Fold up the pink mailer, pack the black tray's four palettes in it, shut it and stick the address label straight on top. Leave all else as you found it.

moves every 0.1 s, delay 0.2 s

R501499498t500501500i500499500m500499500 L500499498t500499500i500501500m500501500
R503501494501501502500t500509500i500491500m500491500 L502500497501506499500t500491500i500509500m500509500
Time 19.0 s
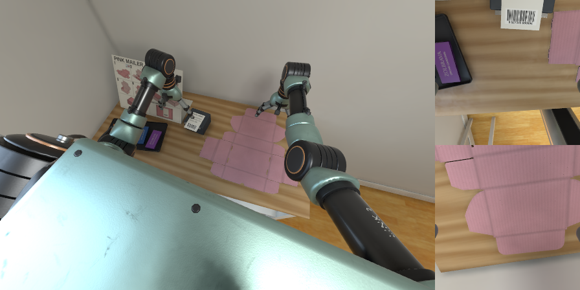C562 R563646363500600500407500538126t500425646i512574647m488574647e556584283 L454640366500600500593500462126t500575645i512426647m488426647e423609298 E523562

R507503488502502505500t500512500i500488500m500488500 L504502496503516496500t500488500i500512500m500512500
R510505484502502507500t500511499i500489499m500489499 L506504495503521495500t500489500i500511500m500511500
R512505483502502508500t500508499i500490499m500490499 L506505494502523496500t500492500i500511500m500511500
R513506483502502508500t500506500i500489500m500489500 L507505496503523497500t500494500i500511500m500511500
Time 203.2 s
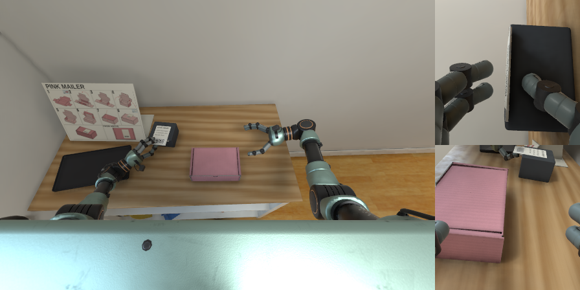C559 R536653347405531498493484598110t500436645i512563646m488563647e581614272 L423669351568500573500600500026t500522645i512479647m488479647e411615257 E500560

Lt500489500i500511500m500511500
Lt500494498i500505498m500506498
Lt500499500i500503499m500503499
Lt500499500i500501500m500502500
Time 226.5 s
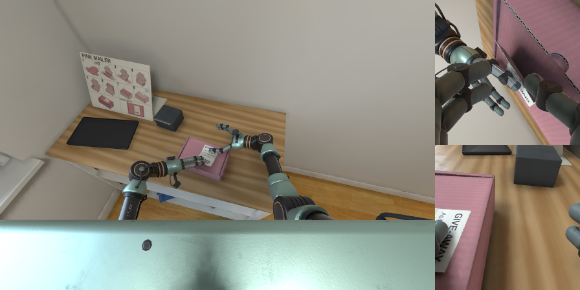C559 R498665357409529530528489595111t500435645i512563646m488563647e555619266 L480658321580546539446584512030t500524646i512477647m488477647e433623220 E500560

R500500497
R498492497
R493488500
R489488502
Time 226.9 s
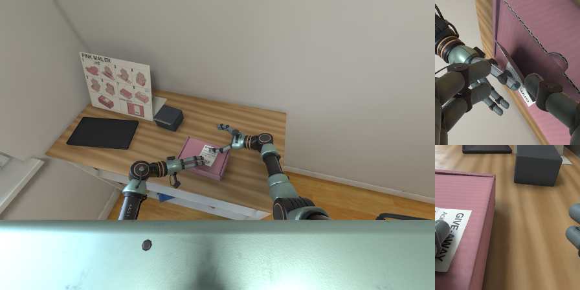C559 R498664356410531530527487595110t500437646i512563646m488563647e555620263 L480658321580546539447584512030t500524646i512477647m488477647e433622219 E500560

R488496502t500500499
R488502503
R493507502
R498510501t500499500
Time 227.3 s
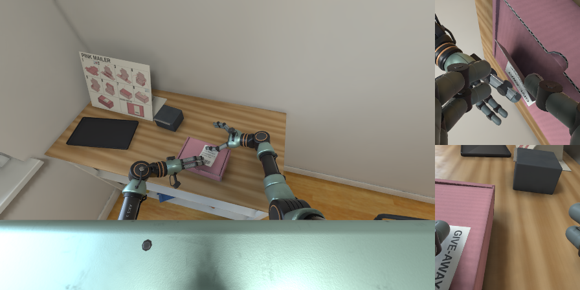C559 R493661357410531531527485595110t500437646i512563646m488563647e552620263 L480658321580546539447584512030t500524646i512477647m488477647e433622219 E500560

R500510499
R501509498
R501509498
hold
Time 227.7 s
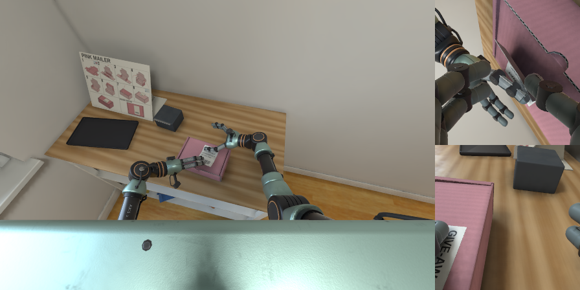C559 R492664358410530531527486595110t500436645i512563646m488563647e551619266 L480658321580546539446584512030t500524646i512477647m488477647e432622219 E500560

hold
R501507498
R501500498
R502493497
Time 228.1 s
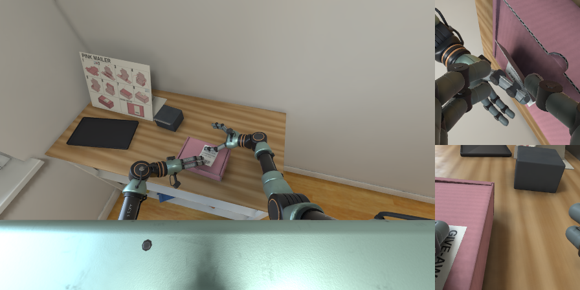C559 R492664359409530530527487595110t500436645i512563646m488563647e552618268 L480658321580546539446584512030t500524646i512477647m488477647e433623220 E500560

R508489495t500499500
R515488493
R519493492
R519497492
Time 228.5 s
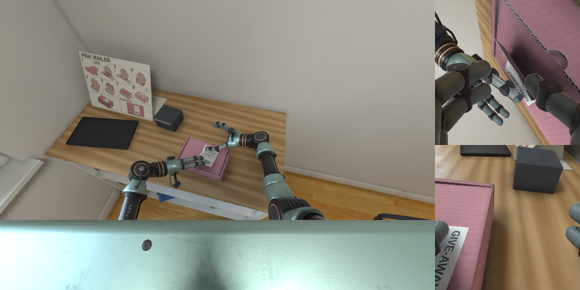C559 R495662357410531531527485595111t500436646i512563646m488563647e552620263 L480658321580546539447584512030t500524646i512477647m488477647e433622219 E500560

R519502492
R517505494
R510508496
R503510498
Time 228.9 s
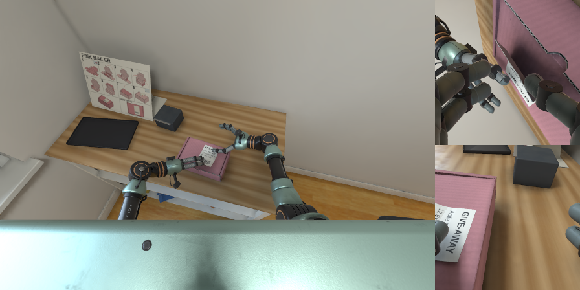C559 R504662354410531531527485595111t500435646i512563646m488563647e558621259 L480658321580546539446584512030t500524646i512477647m488477647e433622219 E500560

R500509499
R500509499t500501500
hold
hold
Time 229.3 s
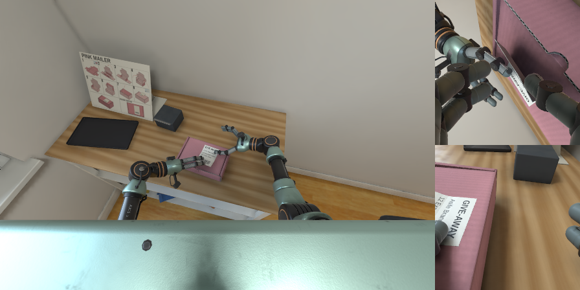C559 R504664354409530530527486595111t500436645i512563646m488563647e559621262 L480658321580546539446584512030t500524646i512477647m488477647e432622220 E500560

R500508499
R500506499
R501500498
R500493498
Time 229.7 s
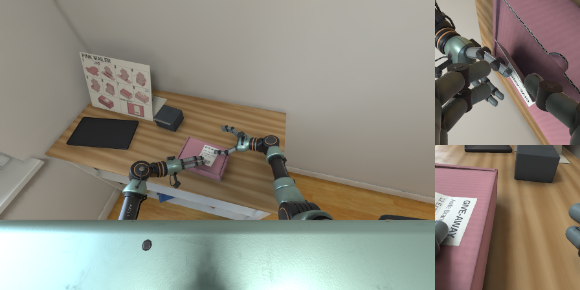C559 R504664354409530530527488595111t500435645i512563646m488563647e559621262 L480658321580546539446584512030t500524646i512477647m488477647e433623220 E500560

R495487495
R488485490
R483489486 L500499499498500501500
R480494485 L500500500495500502500
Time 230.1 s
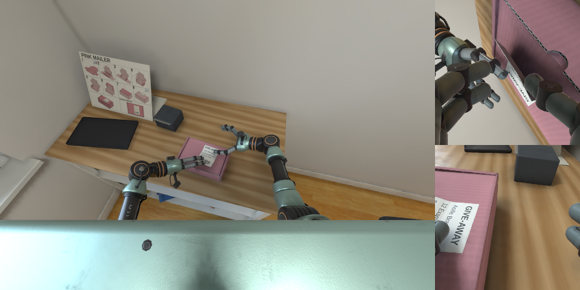C560 R503661352410531531527485595110t500436645i512563646m488563647e558622258 L480658321580546539446584512030t500524646i512477647m488477647e433622219 E500560

R483499488 L501500501494500502500
R490504492 L501500501495500502500
R496507495 L501501500495500502500
R499508497 L501500500495500502500
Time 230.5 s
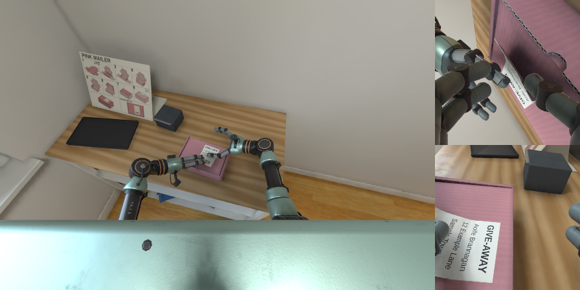C559 R495660347410531531527485595110t500436645i512563646m488563647e552623252 L480658322579551535444583506030t500524646i512477647m488477647e434623222 E500560

R500508499 L501500500495500502500
R501509499 L501500501495500502500
R501510499
R500510499 L500500499499500500500
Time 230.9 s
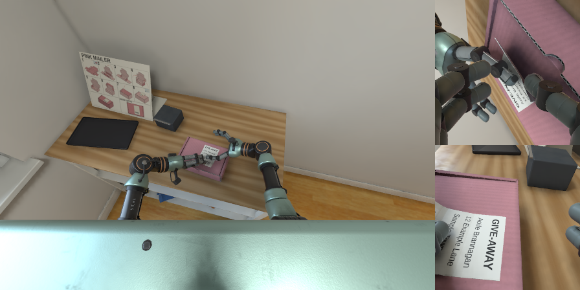C559 R495664346410531531527485595110t500436645i512563646m488563647e552623252 L481659322577555531442581499030t500524646i512477647m488477647e435624224 E500560

R500513498 L500500499
R500516498
hold
hold
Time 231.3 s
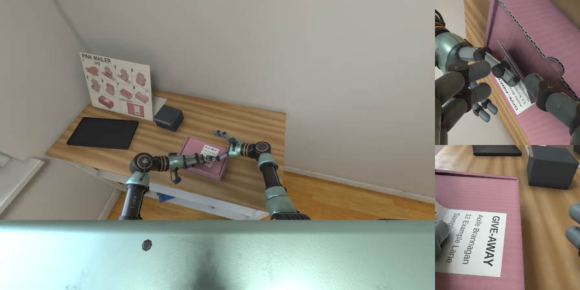C559 R494665348409529530528487595110t500436645i512563646m488563647e552622255 L480659323577556531442581498030t500524646i512477647m488477647e435624226 E500560

R500514498
Rt500499501
hold
hold
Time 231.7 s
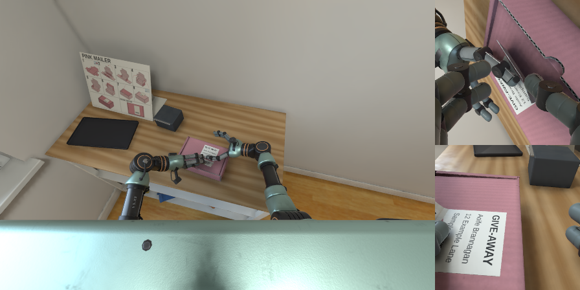C559 R494665348409528529527490596110t500436645i512563646m488563647e553622256 L480659323577556531442581499030t500524646i512477647m488477647e435624226 E500560

L498500499
L497499497
Rt500499500 L496499496
L496499496
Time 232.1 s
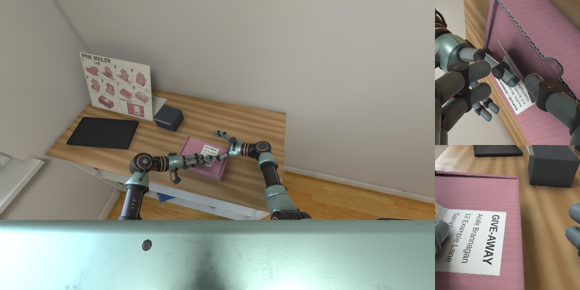C559 R494665348409528529527490596110t500436646i512563646m488563647e553622256 L480659322577556530442581498030t500524646i512477647m488477647e434624225 E500560

L496500497
L496500497
L496499496
L496499496
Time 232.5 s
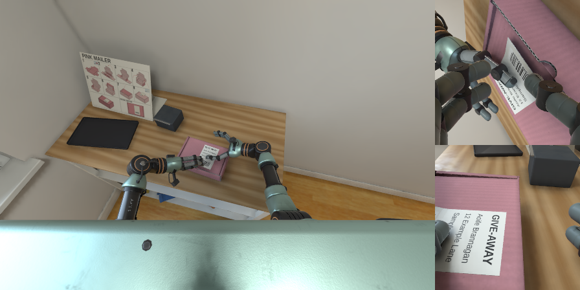C559 R494665348409528529527490596110t500436646i512563646m488563647e553622256 L479659320577556530442581499030t500524646i512477647m488477647e433623224 E500560

L496500496
L495500496
L495500496
L496499496
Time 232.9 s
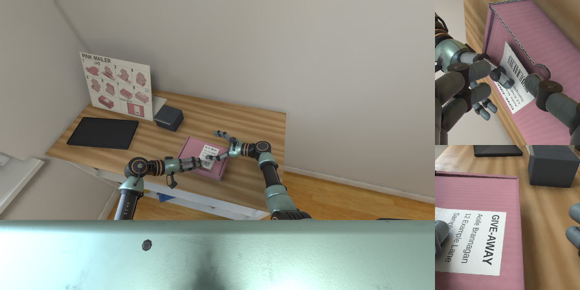C559 R494665348409528529527490596110t500436646i512563646m488563647e553622256 L477658317577556531442581499030t500524646i512477647m488477647e430622221 E500560

Rt500499499 L496499496
L496500496
L497500498
L499500500
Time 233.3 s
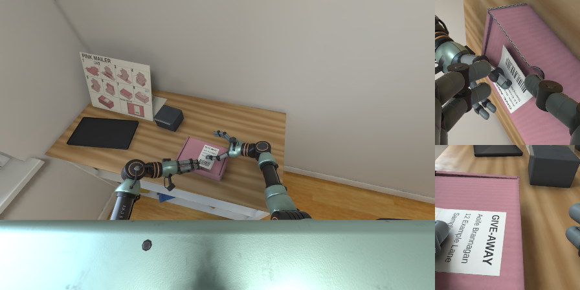C559 R494665348409528529527490596110t500436645i512563646m488563647e553622256 L475658315577556530442581499030t500524646i512477647m488477647e428622219 E500560

hold
Rt500499501
hold
Rt500499501
hold
L499501502
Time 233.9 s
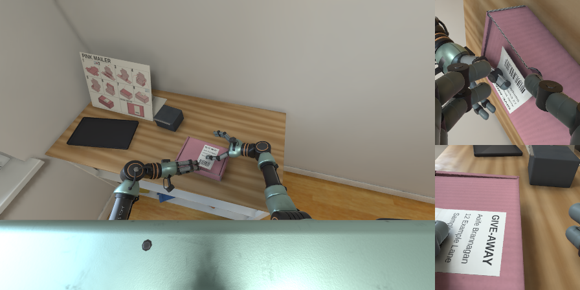C559 R494665348409528529527490596110t500436645i512563646m488563647e553622256 L475658315577556530442581499030t500524646i512477647m488477647e427621218 E500560

hold
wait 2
R500508498 L487495504t500508500i500492500m500492500
R500502499 L474490508t500510500i500490500m500490500
R500497499t500498500 L468489509
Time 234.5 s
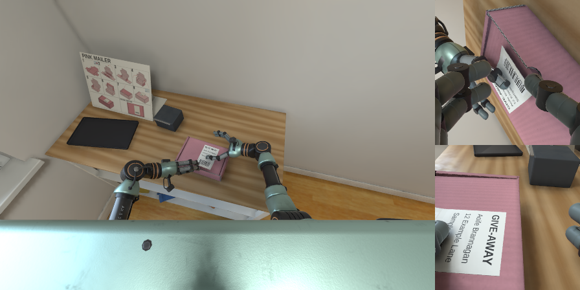C559 R494665348409528529527490596110t500436646i512563646m488563647e553622256 L475658315577556531442581499030t500524646i512477647m488477647e427621218 E500560

R500493499 L468489508
R497490495504496500500 L470488507
R493489489503491503500t500501500 L471487506
R491491486503488504500 L471488506
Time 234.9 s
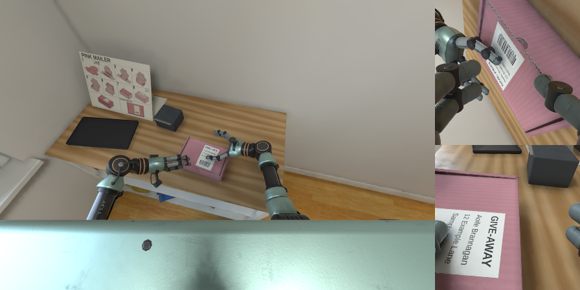C559 R495663346410531530527486595112t500434646i512563646m488563647e553622253 L461653318577556530442581498050t500534646i512467647m488468647e407615221 E500560

R490494486502489504500 L472489507
R493502489501494503500 L484493504
R497508492
R500511495500499500500
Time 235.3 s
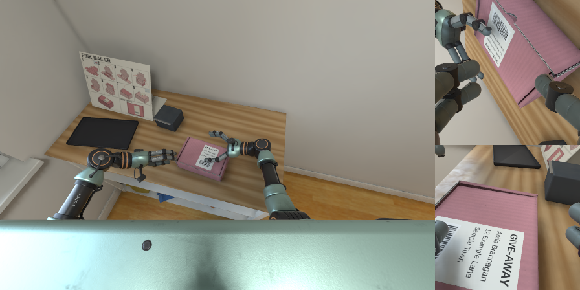C559 R491660341405525516513484598111t500435646i512563646m488563647e552622255 L449648321577556530442581498050t500534646i512467647m488467647e395608225 E500560

R502510498
R502509499 L501500499
R501509499
Rt500501500
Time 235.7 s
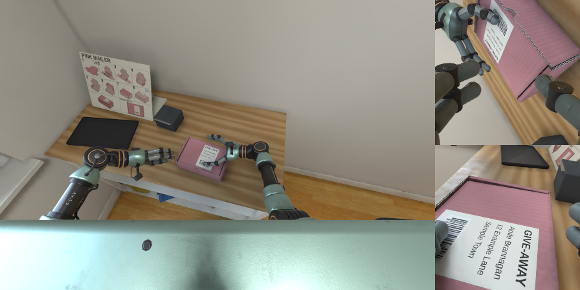C559 R490665340404524515512484598111t500435646i512563646m488563647e552622257 L449648321577556530442581498050t500534646i512467647m488467647e394608225 E500560

R501508499
hold
R501506499
R501499499
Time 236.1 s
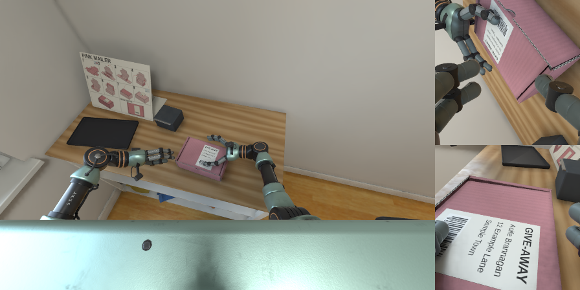C559 R490665340404523514511487598110t500436645i512563646m488563647e552621259 L448648322577556530442581498050t500534646i512467647m488467647e395608225 E500560

R500492499
R496488501503500500500
R492490502502499501500
R490497504501497503500
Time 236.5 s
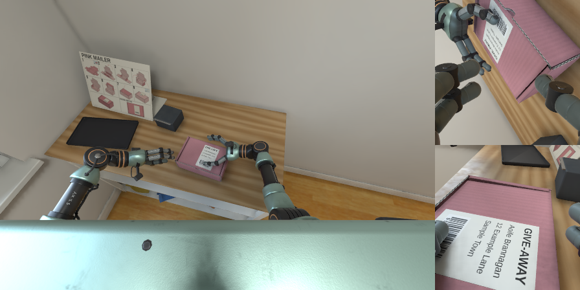C559 R490663340404524515512486598110t500436645i512563646m488563647e551622256 L449648321577556530442582498050t500534646i512467647m488467647e395608225 E500560

R490503504500496505500
R495507503
R499509500501500500500
R501509498501501499500
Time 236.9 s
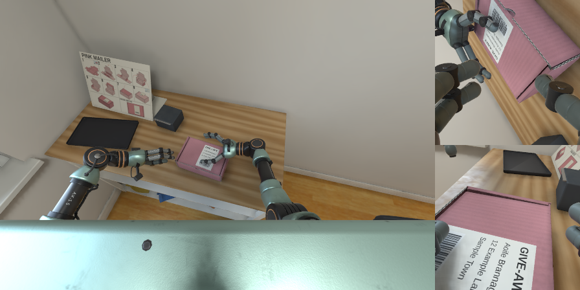C559 R485663342402519511508486599110t500436646i512563646m488563647e550620263 L449648321577556530442581498050t500534646i512467647m488467647e395608225 E500560

R501508498500501499500
hold
R501507499501501498500t500499500
hold
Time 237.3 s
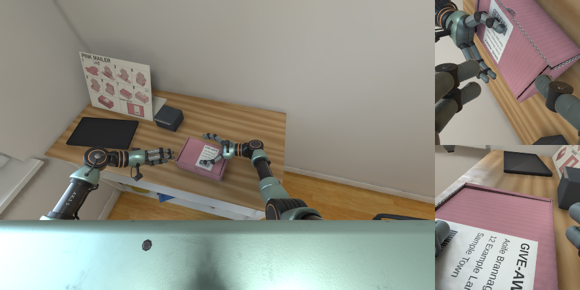C559 R485665342403519512509486599109t500437646i512563646m488563647e550619265 L448648321577556530442581499050t500534646i512467647m488467647e394608225 E500560

R501505498
R501499498503500499500t500499500
R501492499503499500500
R503488506502500499500
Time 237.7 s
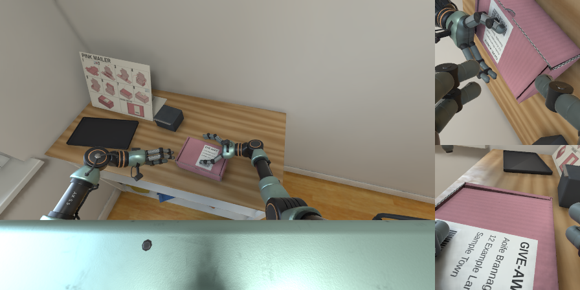C559 R485665342403520512509487599110t500437646i512563646m488563647e550619264 L448649321577556530442581498050t500534646i512467647m488467647e395608225 E500560

R505488514502503497500
R506494518501503496500
R506502517501502497500
R504507511
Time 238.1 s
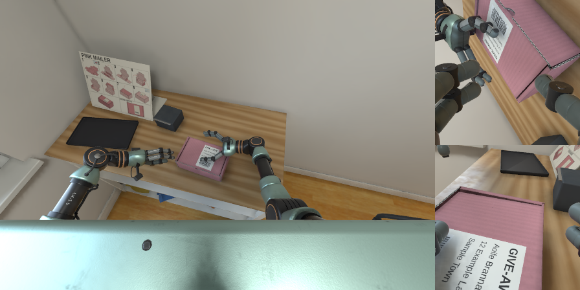C559 R486661346403522514511485598111t500436646i512563646m488563647e551619265 L449648321577556530442582498050t500534646i512467647m488467647e395608224 E500560

R502510503500501499500
R501509499
R501509498
Rt500501500
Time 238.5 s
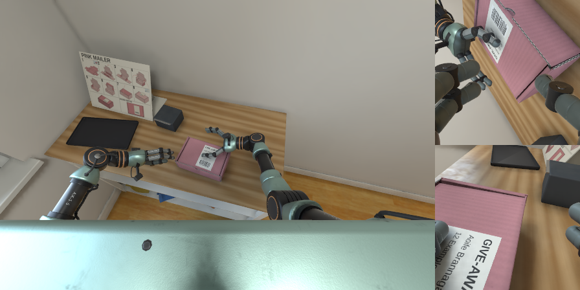C559 R487664350404524515512485598111t500435646i512563646m488563647e551617269 L448648321577556530442581498050t500534646i512467647m488467647e394608224 E500560

hold
hold
R501506498
R501500498
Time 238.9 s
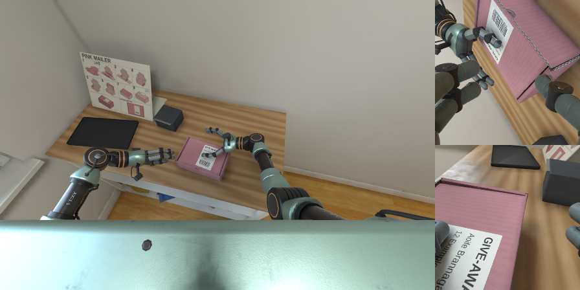C559 R487665351404523515512487598110t500436645i512563646m488563647e551617272 L448649322577556530442581498050t500534646i512467647m488467647e395608225 E500560

R502493497
R508488495
R515488493
R519493492
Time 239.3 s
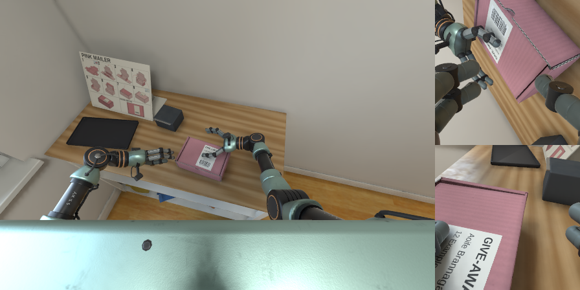C559 R488664350404525515512486598110t500436645i512563646m488563647e551617269 L449648321577556530442582498050t500534646i512467647m488467647e395608225 E500560

R519498492
R519502492
R518505493
R510507496
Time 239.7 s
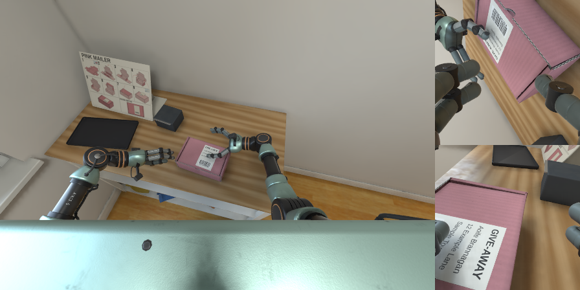C559 R494661348404525516512484598110t500436645i512563646m488563647e555620263 L448648321577556530442581498050t500534646i512467647m488467647e394608225 E500560

R504509498
R501509499
R500509499
hold
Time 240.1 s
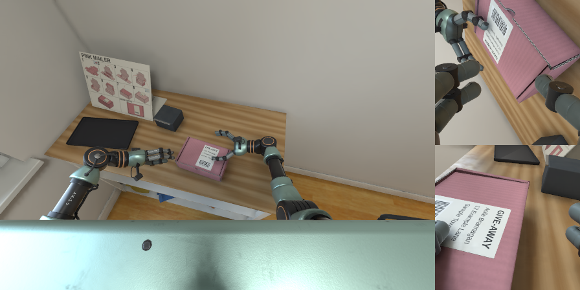C559 R499664346404524516512485598110t500436645i512563646m488563647e558620263 L448648321577556530442581498050t500534646i512467647m488467647e394608225 E500560

Rt500499500
hold
hold
hold
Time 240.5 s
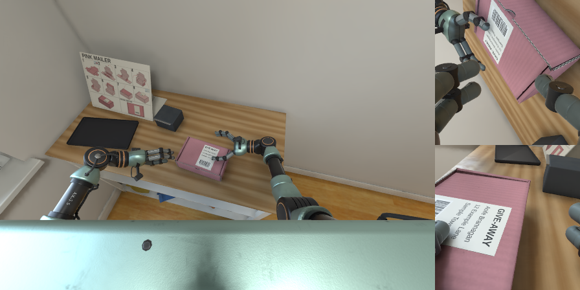C559 R499665347404523515512487598110t500436645i512563646m488563647e558620266 L448649322577556530442581498050t500534646i512467647m488467647e395608225 E500560

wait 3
Rt500499501 L501499499
L501499498
hold
R500507498
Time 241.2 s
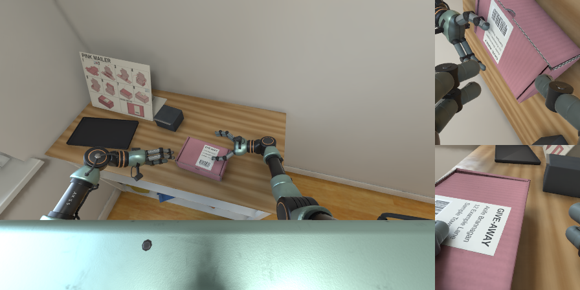C559 R499665347404523514512488599110t500436646i512563646m488563647e558620265 L449648321577556530442581498050t500534646i512467647m488467647e394608225 E500560

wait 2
Rt500499499
R500506498
R500500498
R500493497
R497489490
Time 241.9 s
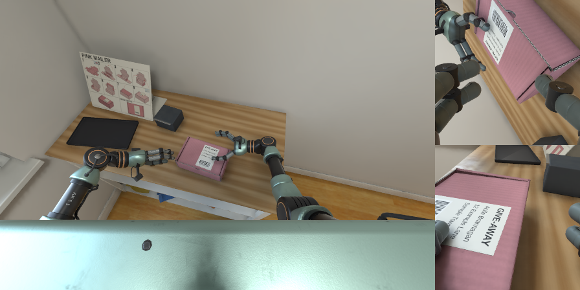C559 R499665347404524514512488599110t500436645i512563646m488563647e558620265 L449648321577556530442581498050t500534646i512467647m488467647e394608225 E500560

R494488482
R493496478
R494503480
R496508488
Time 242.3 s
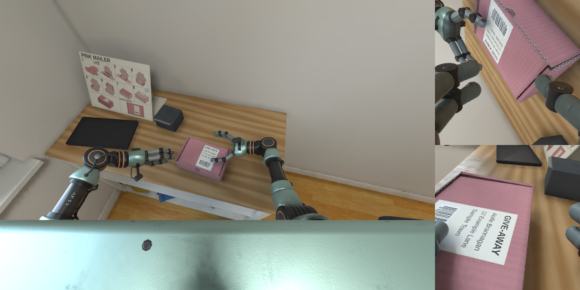C560 R498662342404525515512485598111t500436645i512563646m488563647e557622257 L449648321577556530442581498050t500534646i512467647m488467647e394607224 E500560

R499510496t500501500
R501510500
R502508500
R502509499
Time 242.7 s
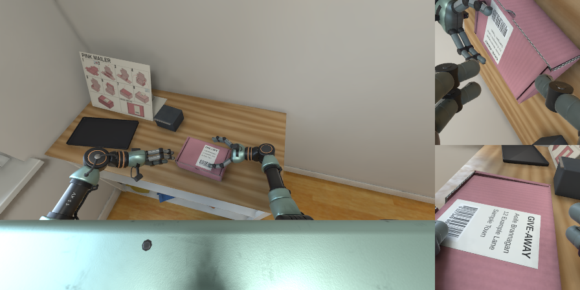C559 R496665337404524515512485598111t500435645i512563646m488563647e556623254 L449648321577556530442582498050t500534646i512467647m488467647e394608224 E500560

hold
Rt500501501
R502506499
R501499499t500502501
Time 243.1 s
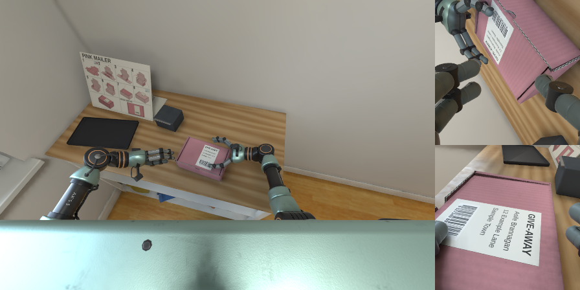C559 R496665338404523515512487598111t500435645i512563646m488563647e556623256 L449648321577556530442581499050t500534646i512467647m488467647e394608225 E500560

R502492498
R509484495
R517479490
R524479486t500499500
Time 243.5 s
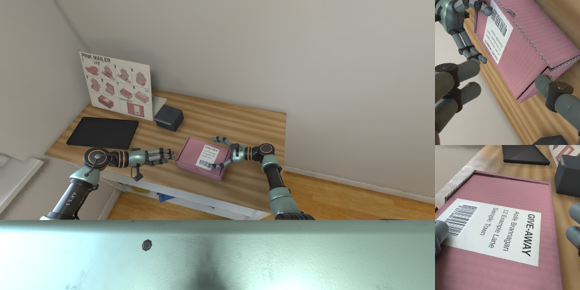C559 R496664337404525515512486598110t500436646i512563646m488563647e556623253 L449648321577556530442582498050t500534646i512467647m488467647e395608224 E500560

R531479484
R537479483
R541479482
R543479481
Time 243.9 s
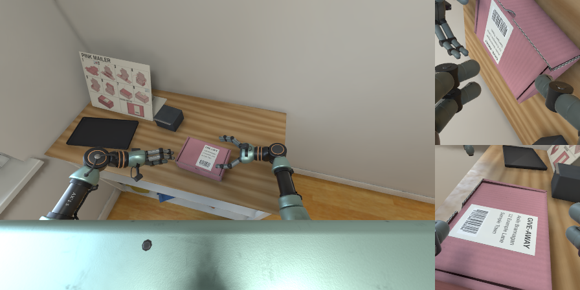C559 R506655332405525516512484598110t500436646i512563646m488563647e563624245 L449648321577556530442582498050t500534646i512467647m488467647e394608224 E500560

R539481482
R524488489
R508495496
hold
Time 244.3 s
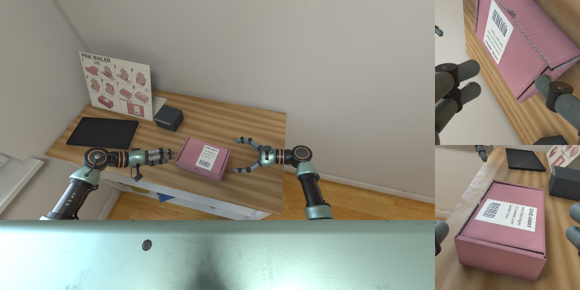C559 R525646324405525516512484598110t500436646i512563646m488563647e582622236 L449648321577556530442581498050t500534646i512467647m488467647e394608224 E500560

R499500500
R500500499
hold
R502500498 L501498498
